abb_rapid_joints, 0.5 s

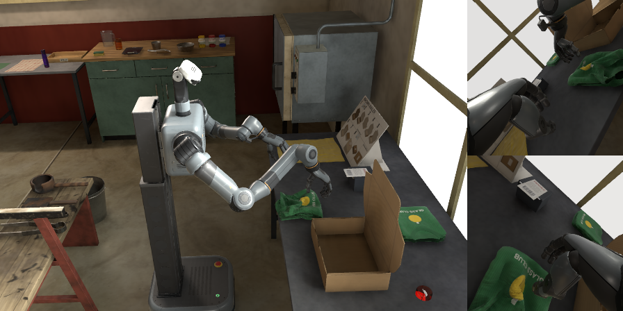R joints 40 26 -30 92 30 -93 38, 632 -130 99, -24 0 -97, 97 4 -24, 50, tips 17 13 124, 27 80 125, 6 80 125, -16 80 121. L joints 11 47 -35 140 13 -72 38, 494 115 145, 26 -1 -96, -89 39 -25, 30, tips 17 -24 124, 26 -70 124, 6 -70 124, -15 -70 121. Torso joints 633. Base. Camera 272 -1769 1210, 0 88 -48, 100 -2 -4
T_ROB_R: MoveAbsJ [40.0,25.7,-29.7,92.5,30.3,-93.0,37.7], vmax, fine, tool0;
T_ROB_R: g_MoveTo 50.1;
T_ROB_R: Set_thumb [16.8,13.2,123.6];
T_ROB_R: Set_index [26.5,79.9,124.8];
T_ROB_R: Set_middle [5.6,79.9,124.6];
T_ROB_R: Set_ring [-15.5,79.6,120.6];
T_ROB_L: MoveAbsJ [11.3,47.4,-34.6,139.8,12.9,-71.9,37.8], vmax, fine, tool0;
T_ROB_L: g_MoveTo 30.0;
T_ROB_L: Set_thumb [17.0,-23.5,123.9];
T_ROB_L: Set_index [25.6,-70.0,124.3];
T_ROB_L: Set_middle [5.6,-70.1,124.1];
T_ROB_L: Set_ring [-14.6,-69.9,120.7];
Set_torso [633.0];
Set_base [0.0,0.0,0.0];

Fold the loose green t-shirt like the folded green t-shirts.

T_ROB_R: MoveAbsJ [45.9,22.7,-30.4,80.2,34.0,-92.9,35.6], vmax, fine, tool0;
T_ROB_R: g_MoveTo 50.3;
T_ROB_R: Set_thumb [16.9,13.1,123.6];
T_ROB_R: Set_index [26.6,79.9,124.8];
T_ROB_R: Set_middle [5.6,80.0,124.6];
T_ROB_R: Set_ring [-15.6,79.7,120.6];
T_ROB_L: MoveAbsJ [10.8,48.6,-32.3,140.0,15.8,-72.1,37.0], vmax, fine, tool0;
T_ROB_L: Set_thumb [17.1,-23.6,124.0];
T_ROB_L: Set_index [25.3,-70.0,124.3];
T_ROB_L: Set_ring [-14.2,-70.0,121.5];
Set_base [0.2,0.0,0.0];
